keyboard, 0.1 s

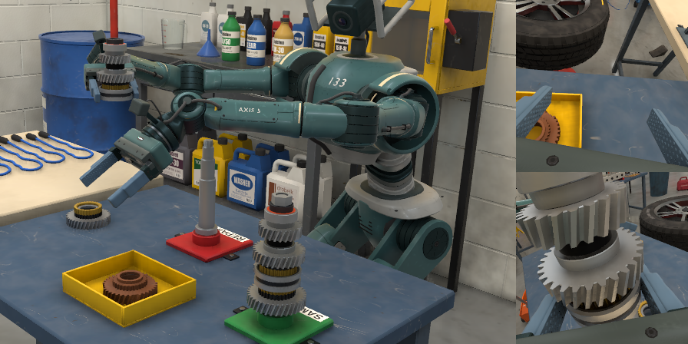R -294 308 1549, 32 26 -91, -94 0 -33, 72. L -253 400 1188, -67 57 -47, -58 -2 81, 110. Base. Camera 1362, 1 29 96, 100 -4 0

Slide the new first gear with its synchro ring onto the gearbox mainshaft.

R> x10 L> a11 r3 w21 e2
